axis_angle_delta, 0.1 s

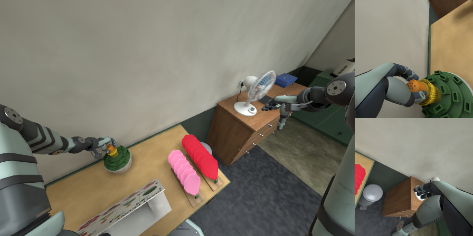R 453 -331 521, 0 0 -100, 100 0 0, 81, tips 13 -10 103, 18 89 104, 3 90 105, -11 90 102. L 478 402 217, -1 0 -100, -97 26 1, 29, tips 16 -23 104, 19 -64 105, 5 -65 105, -9 -34 54. Base. Camera 134 4 825, 71 2 -71, 3 -100 0

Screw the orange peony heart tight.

right position: 0.1 0.1 0.0
left position: 0.3 -0.1 0.1; rotation: -0.02 -0.02 -1.00 25.0; gripper: 0.9; thumb: -0.1 -2.0 -0.7; index: 0.0 0.6 -0.1; middle: 0.0 0.8 -0.2; ring: 0.0 0.0 -0.1
base: 0.0 0.0 0.0
